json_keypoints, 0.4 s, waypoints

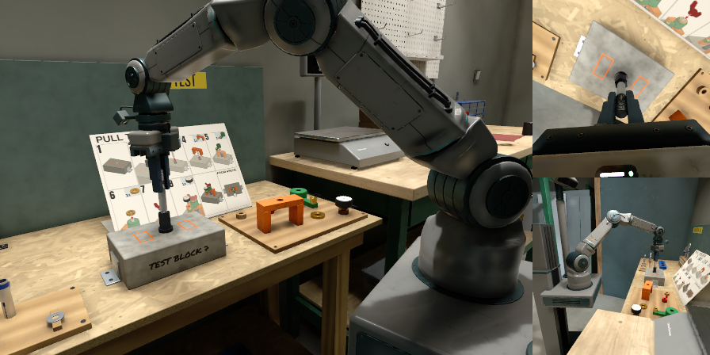R 607 229 165, 0 0 -100, 39 -92 0, 15. Base. Camera -7 603 355, 62 -74 -25, -77 -64 -2
{"arm": {"points": [607.2, 229.1, 284.7, 600.3, 244.9, 164.6, 613.9, 212.6, 164.7]}, "base": [0.0, 0.0, 0.000]}

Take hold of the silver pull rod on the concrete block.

{"arm": {"points": [606.3, 229.6, 284.5, 596.9, 251.3, 164.5, 615.6, 207.1, 164.6]}}
